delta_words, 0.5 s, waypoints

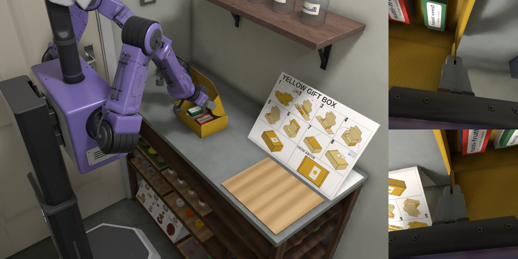R 73 839 1212, 58 70 40, -58 2 81, 2. L -25 834 1369, 46 83 31, -57 0 82, 2. Base. Camera 980, 0 62 78, 100 -1 0

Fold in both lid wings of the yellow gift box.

R left 9 down 16 near 9 tipaway 5 ccw 3 tipright 9 open 1 L left 14 down 15 near 6 tipaway 8 cw 2 tipright 7 open 1 B500500500
